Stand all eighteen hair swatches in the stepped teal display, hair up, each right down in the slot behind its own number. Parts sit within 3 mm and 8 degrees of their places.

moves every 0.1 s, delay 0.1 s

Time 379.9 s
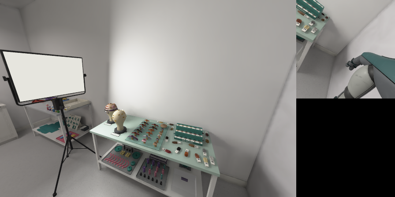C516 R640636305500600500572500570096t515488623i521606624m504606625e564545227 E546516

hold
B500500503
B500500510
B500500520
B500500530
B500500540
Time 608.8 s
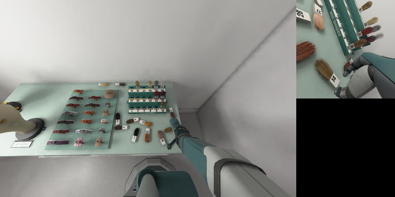C557 R547667300534593512467500595020t516522624i515571625m506544574e537538228 E589557

hold
hold
hold
hold
R500504500
R500508499
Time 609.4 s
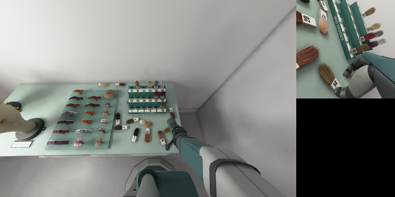C557 R546667300535593513466500594020t516522624i515571625m506544574e537539228 E589557

R500511499
R500511499
R500511499
R500510499t500505500i500495500
hold
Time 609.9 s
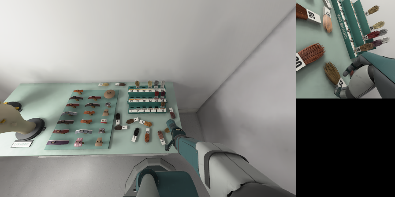C557 R546673300534593513466500594020t516523624i515571625m506544574e537542234 E589557

R500501500i500495500
Rt500504500i500494500
R500501500t500504500
Rt500504500i500494500
Rt500502499i500496499
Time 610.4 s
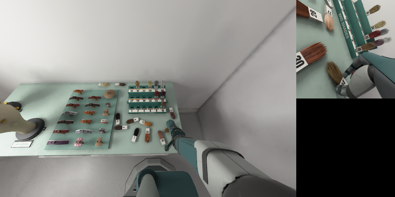C557 R546673300534593513466500594011t515528625i515564626m506544574e537542234 E589557

Rt501506498i501493497m500500498
Rt501510497i502489496m500500497
Rm500500497
R500499500m500500497
R500494500m500500497
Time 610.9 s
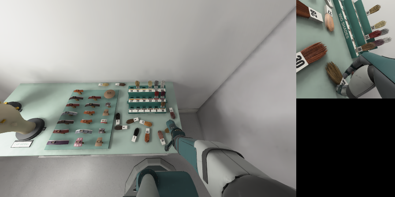C557 R546673300534593513466500594010t515528624i516563625m506544571e537542234 E589557

R501487500t501509498i501492498m500500497
R503482501500501500500t501505499i500495499m500500497
R509479505501504502500t501504499i500496499m500500497
R524479515503512505500
R539480523505519509500
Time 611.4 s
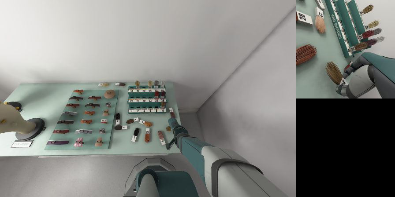C557 R550664303532594512474497597011t515528624i515563625m507544566e538538227 E589557

R544481525507523511500
R543483523508523512500t501506499i501495499
R541484521509522512500t501507499i501494499
R540484521510521512500t501508498i501493498m500500498
R540484520511521512500t500509498i501491498m500501498
